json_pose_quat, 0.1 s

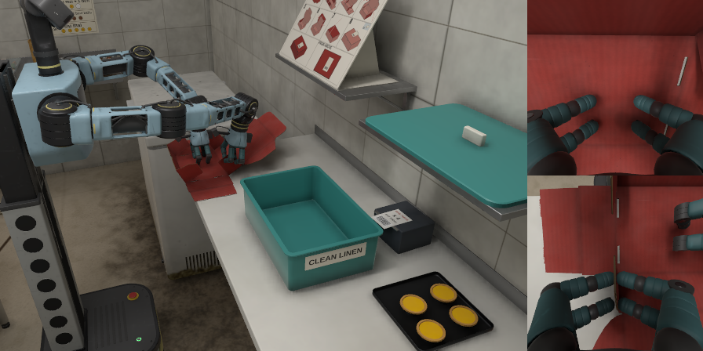R 547 -67 896, -29 2 -96, 1 100 2, 0, tips 19 -7 109, 19 9 109, -19 10 110, -19 -8 109. L 477 80 849, 0 0 -100, 1 100 0, 41, tips 19 29 113, 19 -29 113, -19 -29 113, -19 29 113. Base. Camera 209 -1389 1602, 29 83 -48, 94 -34 -1
{"right": {"position": [0.547, -0.067, 0.896], "rotation": [0.144, -0.005, -0.989, -0.011], "gripper": 0.000, "thumb": [0.019, -0.007, 0.109], "index": [0.019, 0.009, 0.109], "middle": [-0.019, 0.010, 0.110], "ring": [-0.019, -0.008, 0.109]}, "left": {"position": [0.477, 0.080, 0.849], "rotation": [0.000, 0.005, 1.000, -0.001], "gripper": 0.041, "thumb": [0.019, 0.029, 0.113], "index": [0.019, -0.029, 0.113], "middle": [-0.019, -0.029, 0.113], "ring": [-0.019, 0.029, 0.113]}, "base": [0.000, 0.000, 0.000]}

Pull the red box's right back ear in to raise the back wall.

{"right": {"position": [0.543, -0.067, 0.895], "rotation": [0.146, -0.006, -0.989, -0.002], "thumb": [0.019, -0.006, 0.109], "index": [0.019, 0.005, 0.109], "middle": [-0.019, 0.009, 0.108], "ring": [-0.019, -0.005, 0.109]}, "left": {"position": [0.477, 0.080, 0.843], "rotation": [0.001, 0.006, 1.000, -0.002], "gripper": 0.046, "thumb": [0.019, 0.031, 0.114], "index": [0.019, -0.033, 0.114], "middle": [-0.019, -0.031, 0.113], "ring": [-0.019, 0.030, 0.113]}}
